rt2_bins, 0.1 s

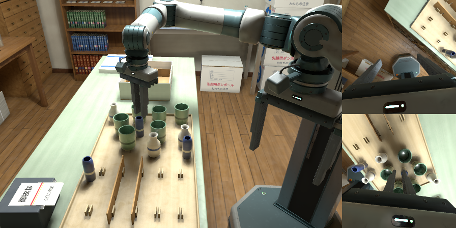R 530 -451 131, 0 0 -100, 17 -99 0, 22. L 550 67 257, 0 0 -100, 0 -100 0, 128. Base. Camera 1013 223 632, -58 -62 -53, -73 68 0

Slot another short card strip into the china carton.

0 141 143 128 128 127 140 211 128 128 128 128 128 128 0 128 128 128
